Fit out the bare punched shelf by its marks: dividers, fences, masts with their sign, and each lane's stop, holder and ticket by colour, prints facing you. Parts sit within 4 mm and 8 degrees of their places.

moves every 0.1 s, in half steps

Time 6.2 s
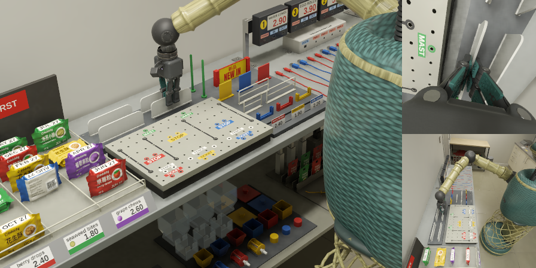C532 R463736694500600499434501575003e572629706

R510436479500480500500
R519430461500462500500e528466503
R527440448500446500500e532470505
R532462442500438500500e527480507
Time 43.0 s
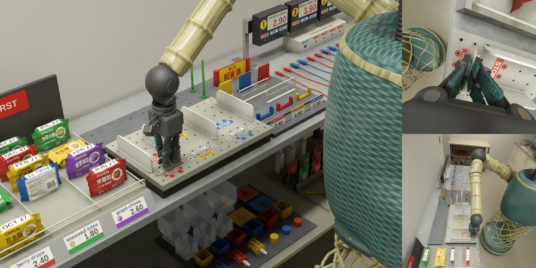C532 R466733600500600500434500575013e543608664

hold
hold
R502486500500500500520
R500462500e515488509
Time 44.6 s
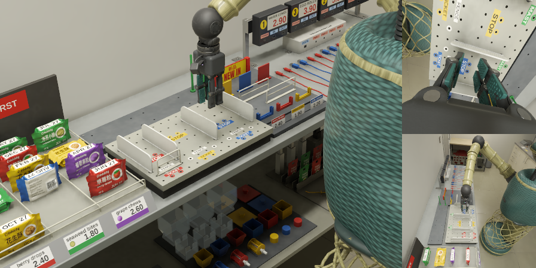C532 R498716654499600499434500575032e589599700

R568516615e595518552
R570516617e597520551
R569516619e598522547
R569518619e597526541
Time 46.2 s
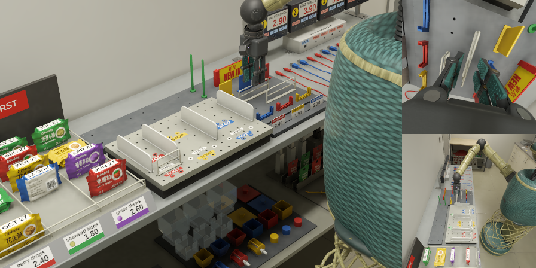C532 R532730713500600499434500575032e638616721

R500522500
R500532500
R500536500
R500534500
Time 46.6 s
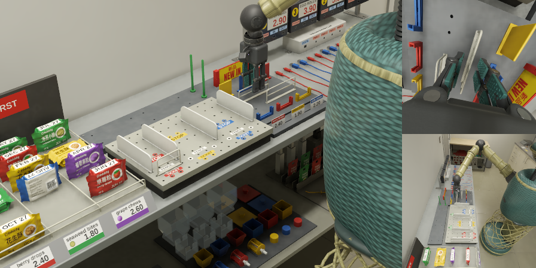C532 R532738713500600499434500575032e635618722

R500524500500500500468e493516507
R498510500
R500502498
hold
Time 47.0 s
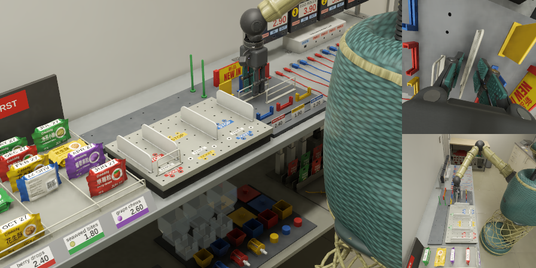C532 R532740713500600499434500575029e635620723

R500500498
hold
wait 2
R500496500
R500476500
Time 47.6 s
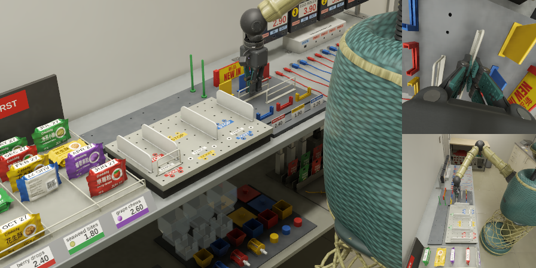C532 R532740713500600499434500575003e635620723

R499450496
R491414482e517466485
R482394464e512454478
R470398438e489446472
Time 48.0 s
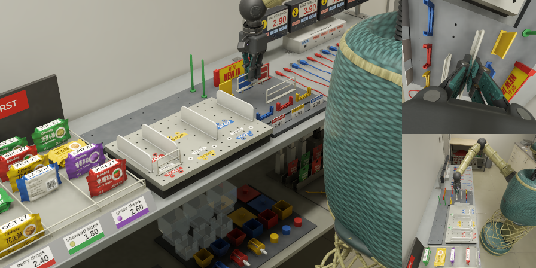C532 R530724709500600500434500575003e638613719

R458414412e465444470
R449436392e442450470
R446456386e430456468
R445466383e423460465
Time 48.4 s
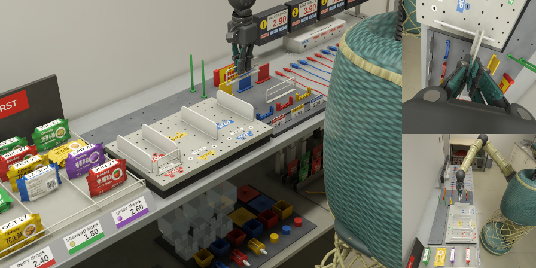C532 R522710691500600500434500575003e627602712

R443470381e419464462
R443472379e418466460
R445474381e416468456
R445472381e417470450
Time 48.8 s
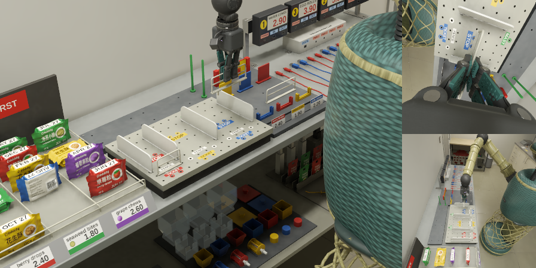C532 R509703663500600500434500575003e609593703

R443472381e416472445
R443478381e414476443
R443488381e411482440
R449516392e410496444
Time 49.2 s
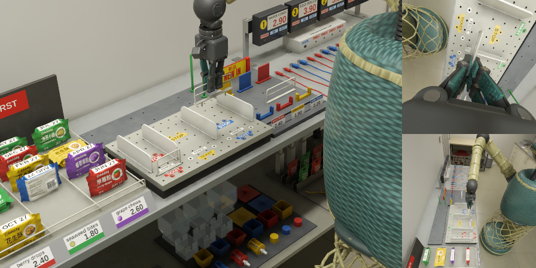C532 R497698637501600500434500575003e590588690

R459544408e413508451
R468566434e423520465
R479578458e435528477
R488584476e443534486
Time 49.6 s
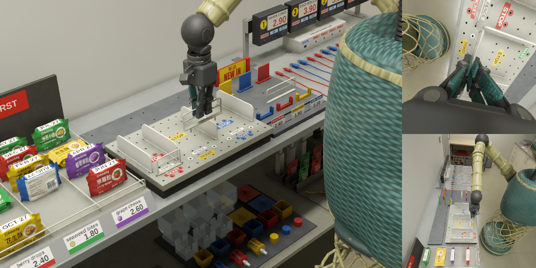C532 R490711622501600500434501575003e573591682

R494584487e451534490
R499574494e461530493
R500556498e472524495
R500530500e486512498
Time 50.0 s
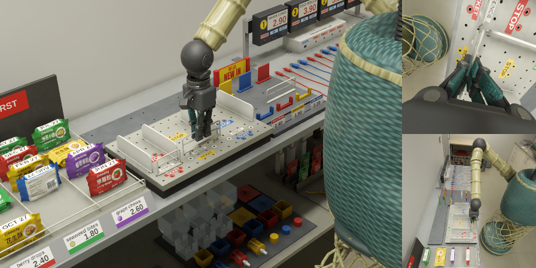C532 R489727620500600500434501575003e564597680

hold
hold
R500500500
R500504500
R498508500
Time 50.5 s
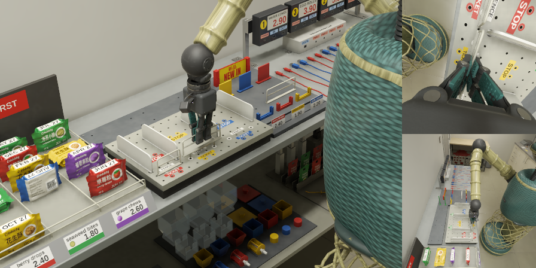C532 R489728620500600500434500575003e564598680

R498510498
R500510498
R502510500
R500510500
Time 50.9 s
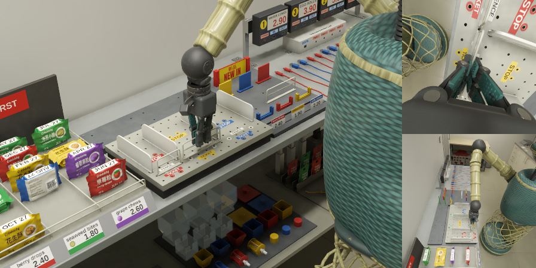C532 R489730620500600500434500575003e562599679

R500510500
R500508500
R500508500
R500508498
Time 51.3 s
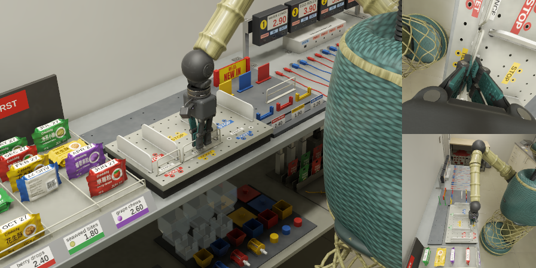C532 R489732620500600500434500575003e561600679

hold
hold
R500500500
hold
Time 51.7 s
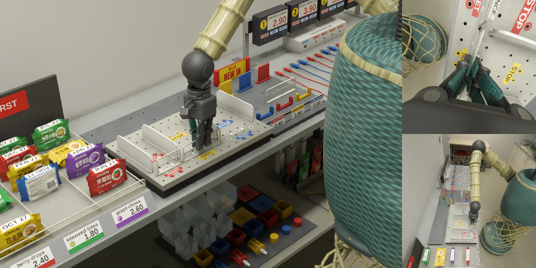C532 R489733620500600500434500575003e561600679

hold
hold
R500500500500500500510
R500500500500500500506
hold
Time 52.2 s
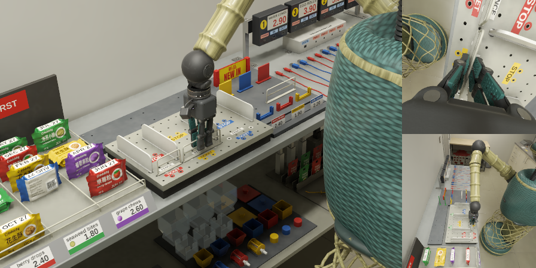C532 R489733620500600500434500575012e561600679

hold
R500490498500500500520
R500470498
R500444500
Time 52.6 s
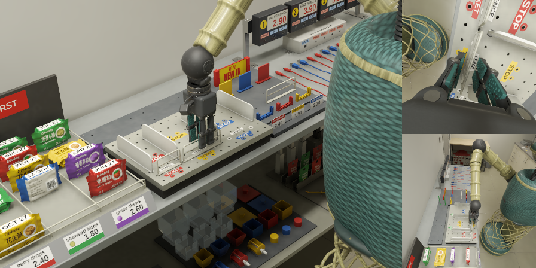C532 R489728620500600500434500575032e563598679

R501416504e543468511
R513408520e561466522
R539428555e582472540
R563462586e596484557
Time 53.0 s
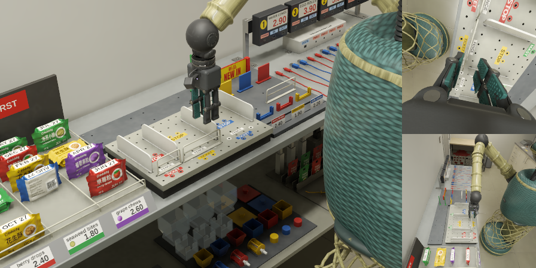C532 R494712627500600500434500575032e576591684

R574490604e601498566
R577508610e602508568
R579516611e601514564
R581518611e604518558
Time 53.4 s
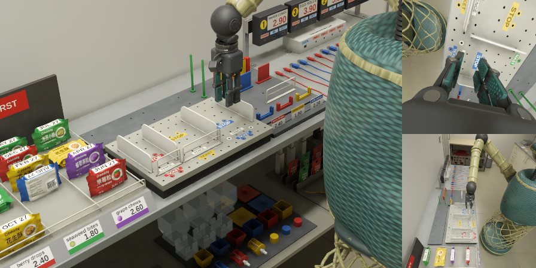C532 R511713651500600499434500575032e598592698

R581520609e605522552
R579522611e605526548
R579520611e606526542
R579520611e609530539
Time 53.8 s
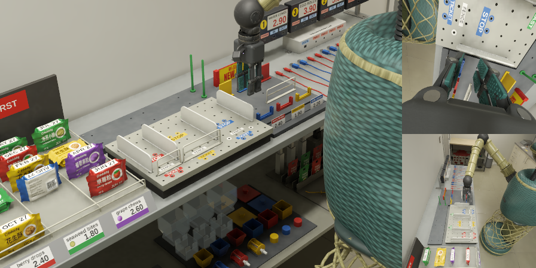C532 R528717674500600499434500575032e622597709

R579520611e610534533
R581520611e609536526
R580522613e608536520
R576524606e597540516
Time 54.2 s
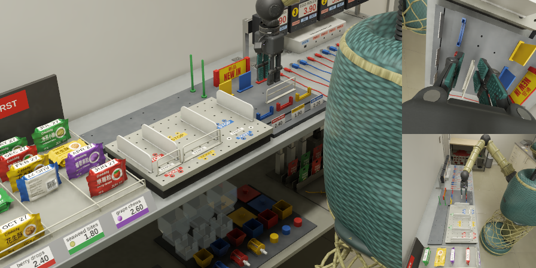C532 R545722698499600499434501575032e646606715

R567528594e583542514
R554532576e559536510
R534536550e529528509
R518534527
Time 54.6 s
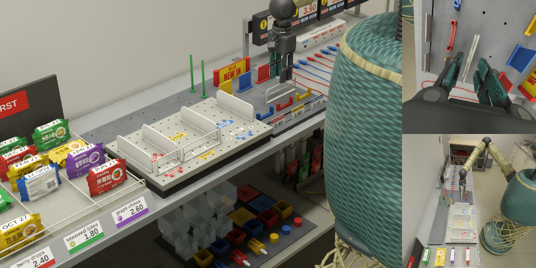C532 R555729712500600499434501575032e660614718

R505518509
hold
R500500500
R500500500
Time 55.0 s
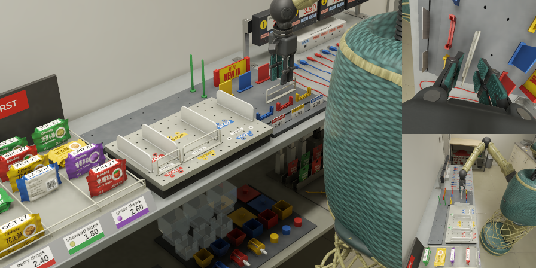C532 R555730713500600499434500575032e660615718

R500504500
R498514500
R498526498
R498534498
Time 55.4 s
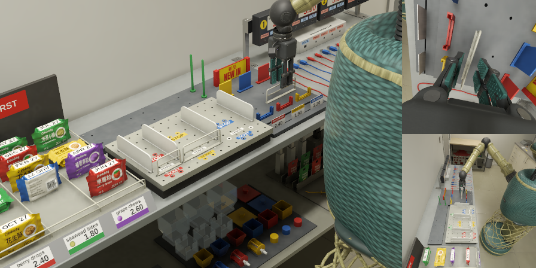C532 R555735713500600499434500575032e659615719

R500536500
R500530500e490514509
R500520498500500500468e495512505
Re500506502
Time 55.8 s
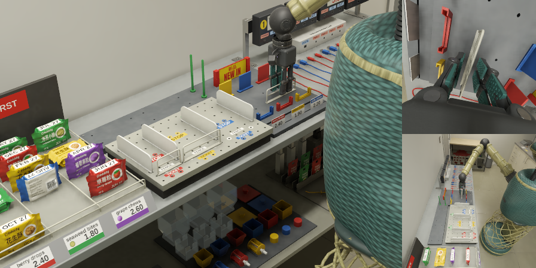C532 R555740713500600499434501575020e656618721

hold
R500498500
R500500500
hold
R500492498
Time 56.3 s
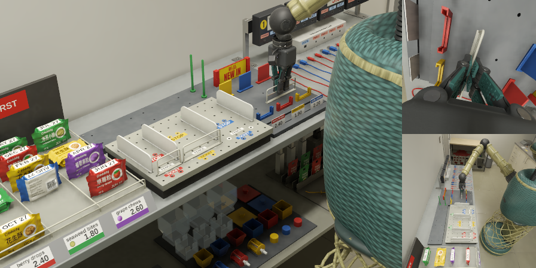C532 R555740713500600499434501575003e656618721

R500472498
R498448489
R498426465e519468481
R497424435e512462480
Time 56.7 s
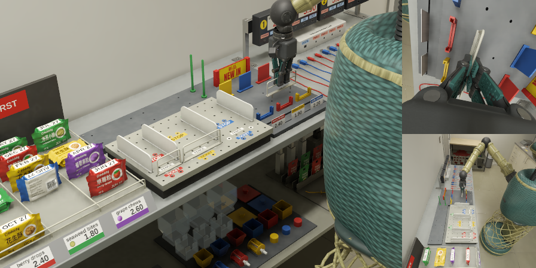C532 R555730710500600499434500575003e660614718

R496444404e491460480
R491468383e468458483
R482484375e446460485
R472490378e425460485
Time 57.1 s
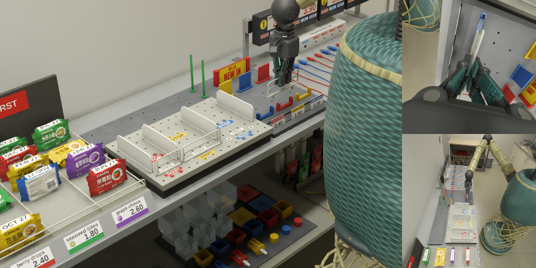C532 R553722687500600500434500575003e654604714

R459492382e406460482
R442492387e390462478
R426490396e377468473
R412492408e371476470
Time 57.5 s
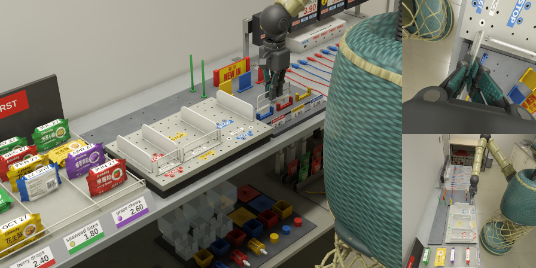C532 R542720663501600500434500575003e630596709

R402494419e371484468
R400502429e376496467
R411518438e387506471
R433534454e408516479
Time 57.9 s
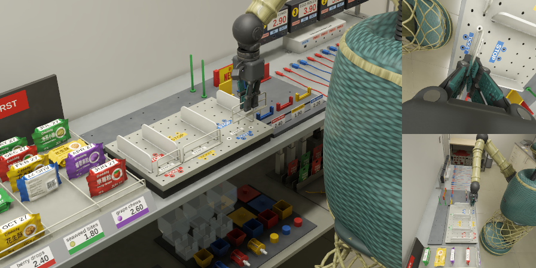C532 R522721647501600500434501575003e604593701

R464542476e439520490
R483538491500500502500e464518498
hold
R498506500
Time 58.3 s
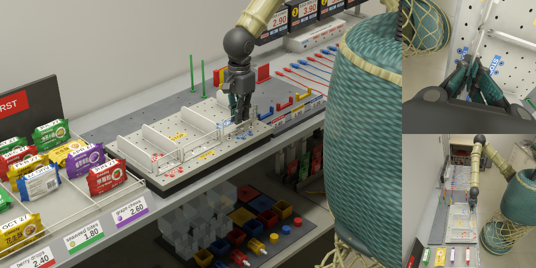C532 R517728644500600500434501575003e594597700

hold
hold
hold
R500504500
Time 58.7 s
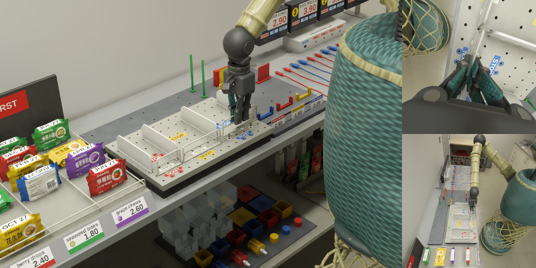C532 R517728644500600500434500575003e594597700

R500508498
R498510498
R498510500
R500510500
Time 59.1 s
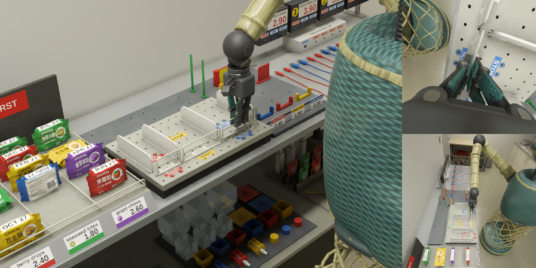C532 R517730644500600500434500575003e593598700

R500510498
R500510498
R500510500
R500510500
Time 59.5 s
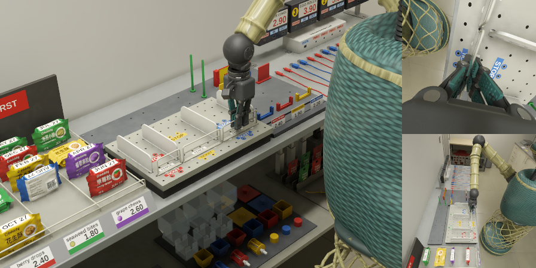C532 R517733644500600500434500575003e591598700

R500508500
hold
hold
R500500500
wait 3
R500500500500500500510
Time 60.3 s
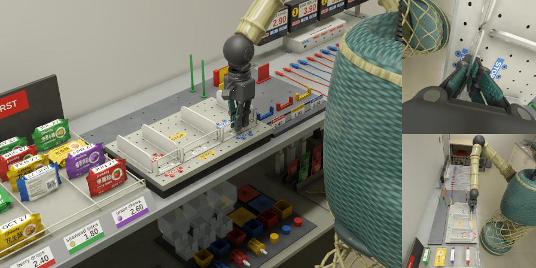C532 R517733644500600500434500575003e591598700

R500500500500500500506
hold
hold
R500494498500500500520
